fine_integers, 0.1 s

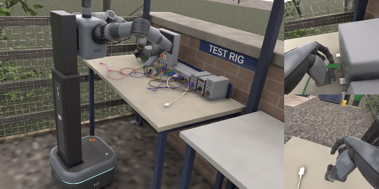R 280 -437 990, 4 -47 -88, -97 19 -15, 18, tips 17 23 108, 26 71 109, 6 44 75, -13 40 67. L 713 223 878, 45 -2 -89, 9 -99 6, 3, tips 15 -32 108, 25 -57 110, 6 -46 62, -14 -43 56. Base. Camera -771 -1588 1568, 59 70 -41, 78 -62 7
27951,-43660,99035,17508,-22001,5920,1820,1727,2251,10779,2612,7051,10911,560,4390,7452,-1308,4004,6701,71292,22332,87753,30132,1590,7080,295,1486,-3201,10768,2485,-5741,11015,560,-4550,6241,-1360,-4309,5556,0,0,0

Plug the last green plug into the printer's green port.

27944,-43665,99035,17508,-22002,5921,1842,1732,2229,10780,2578,7066,10914,560,4391,7462,-1304,4004,6690,71431,22160,87784,29654,1445,8305,0,1785,-4101,10368,2385,-4741,10415,560,-4550,6341,-1360,-4309,5656,8,0,-4
